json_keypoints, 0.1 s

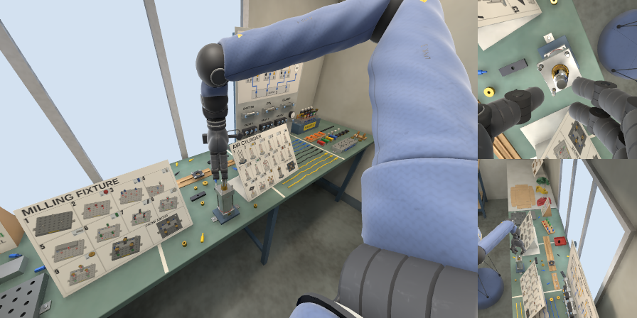R 589 -212 252, 0 0 -100, -92 39 0, 29, tips 0 -26 176, 15 25 178, -15 24 178. Base. Camera 134 -48 633, 73 -39 -57, -47 -88 0
{"arm": {"points": [589.3, -211.4, 371.6, 611.6, -221.2, 251.6, 566.7, -202.1, 251.6], "thumb": [0.0, -26.5, 176.4], "index": [15.2, 25.3, 178.1], "middle": [-15.2, 24.4, 177.7]}, "base": [0.0, 0.0, 0.000]}

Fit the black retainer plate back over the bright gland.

{"arm": {"points": [593.3, -211.1, 371.6, 617.7, -221.5, 251.6, 568.8, -201.1, 251.6], "thumb": [0.0, -31.0, 176.5], "index": [15.2, 29.2, 178.2], "middle": [-15.2, 29.0, 177.7]}}
